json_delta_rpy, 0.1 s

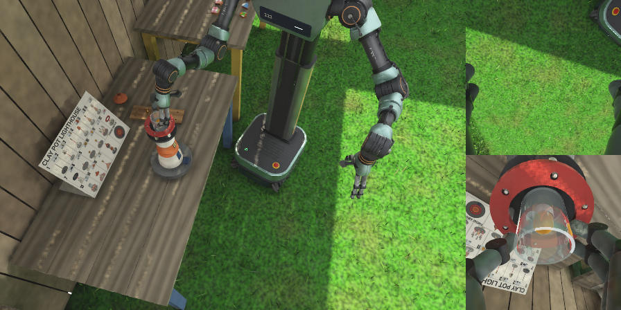R 658 -272 368, 30 -14 -94, 44 90 1, 52, tips 0 -35 145, 12 34 147, -12 34 146. L 466 511 339, 1 -1 -100, -83 -56 0, 126, tips 0 79 143, 12 -78 144, -12 -78 144. Base. Camera 1168 414 1444, -42 -26 -87, -54 84 0

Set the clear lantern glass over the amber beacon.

{"right": {"position": {"x": 0.7, "y": -0.2, "z": -0.7}, "grip": 0.30}}
